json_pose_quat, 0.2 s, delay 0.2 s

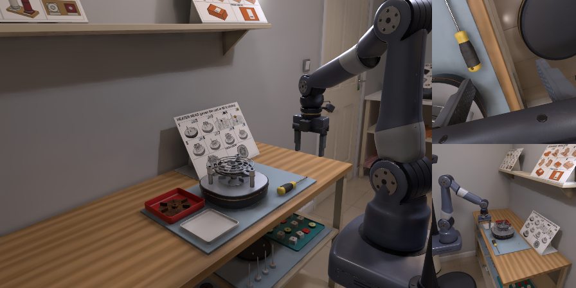R 374 -129 201, 1 -1 -100, -100 4 -1, 80. Base. Camera -108 803 571, 67 -67 -31, -72 -69 -5
{"arm": {"position": [0.374, -0.129, 0.201], "rotation": [0.001, 0.691, -0.722, 0.005], "gripper": 0.080}, "base": [0.000, 0.000, 0.000]}

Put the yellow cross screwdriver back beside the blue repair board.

{"done": true}
